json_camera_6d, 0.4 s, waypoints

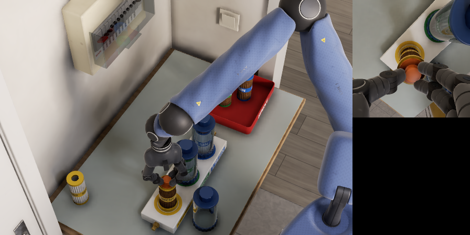R -31 190 1683, 6 62 78, 97 -21 10, 14, tips 0 -19 175, 15 20 177, -15 15 176. Camera 2472, -1 -63 -77
{"arm": {"position": [-0.031, 0.190, 1.683], "rotation": [-0.226, -0.756, 0.614, 0.972, -0.213, 0.096], "gripper": 0.014, "thumb": [0.000, -0.019, 0.175], "index": [0.015, 0.020, 0.177], "middle": [-0.015, 0.015, 0.176]}}

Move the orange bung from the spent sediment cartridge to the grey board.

{"arm": {"position": [-0.031, 0.181, 1.672], "rotation": [-0.230, -0.756, 0.612, 0.972, -0.216, 0.098], "gripper": 0.000, "thumb": [0.000, 0.003, 0.165], "index": [0.015, -0.001, 0.169], "middle": [-0.015, 0.002, 0.170]}}
